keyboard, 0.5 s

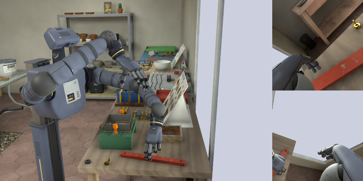R -17 309 1086, 0 100 0, 90 0 -43, 96, tips 15 -12 123, 21 106 124, 4 106 125, -13 107 122, -28 104 102. L 55 673 1159, 0 100 0, 29 0 96, 55, tips 15 -12 124, 24 -82 125, 6 -82 125, -10 -40 66, -21 -39 59. Base. Camera 704, -1 29 96, 100 2 0

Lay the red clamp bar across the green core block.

L> f15 x13 thumb 0 -2 0 index 0 3 0 middle 0 4 0 little 0 0 1
